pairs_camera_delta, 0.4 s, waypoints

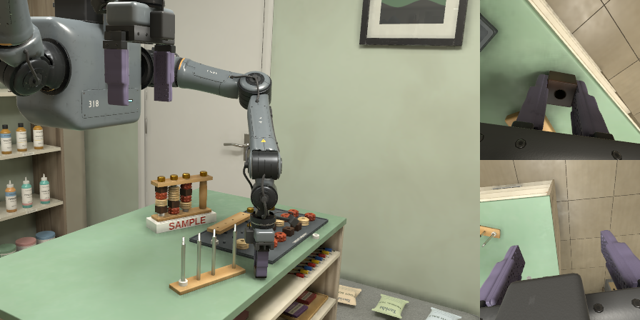R -141 -94 669, -4 98 20, -43 17 -89, 94. L 55 294 1254, -4 98 20, 12 21 -97, 30. Base. Camera 563, 4 -98 -20

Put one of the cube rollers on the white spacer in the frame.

R: position x=+0 y=+0 z=+0 | L: position x=-27 y=-140 z=-45 rotation rx=+0.3 ry=-7.6 rz=-1.6 grip=-29 | base forward=+0 left=+0 turn_left=+0.0
